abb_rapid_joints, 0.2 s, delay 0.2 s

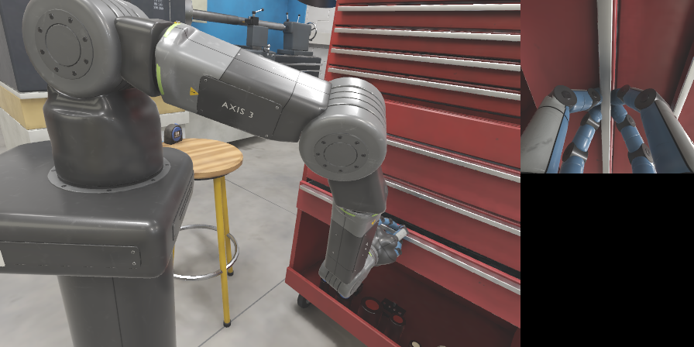R joints 104 96 24 79 -57 -69 35, 243 -602 612, 66 -75 0, -54 -46 71, 8, tips 0 -12 145, 11 1 145, 1 11 145, -9 -1 145. Camera -409 -186 1035, 92 -7 -40, -4 -100 8
MoveAbsJ [103.9,96.4,23.5,79.4,-56.6,-68.7,35.1], vmax, fine, tool0;
g_MoveTo 7.8;
Set_thumb [0.0,-12.4,145.3];
Set_index [10.8,1.5,145.5];
Set_middle [1.2,11.3,145.0];
Set_ring [-8.9,-1.3,145.1];

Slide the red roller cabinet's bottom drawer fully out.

MoveAbsJ [108.8,93.7,19.6,89.6,-58.8,-74.5,32.3], vmax, fine, tool0;
g_MoveTo 0.0;
Set_thumb [1.0,0.1,137.4];
Set_index [-7.2,-10.5,134.5];
Set_middle [-5.6,-5.7,135.0];
Set_ring [8.1,7.7,134.1];
